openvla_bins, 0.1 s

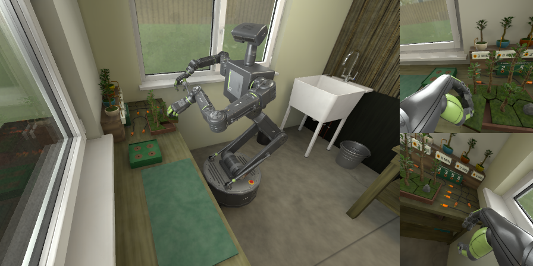R -158 -361 1494, -5 89 45, -100 -1 -10, 35, tips 15 22 124, 24 72 125, 6 72 126, -10 40 66, -21 39 59. L -182 -127 1172, -47 50 72, 69 -30 66, 19, tips 15 -28 124, 24 -61 125, 6 -65 125, -10 -43 56, -22 -41 51. Base. Camera 707, 3 -82 -58

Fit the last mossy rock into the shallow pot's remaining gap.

128 128 128 128 128 128 93 128 128 128 128 128 128 128 128 128 128 128 128 128 128 128 119 132 134 127 118 121 12 128 128 128 128 128 128 128 128 128 128 128 128 128 128 128 128 128 128
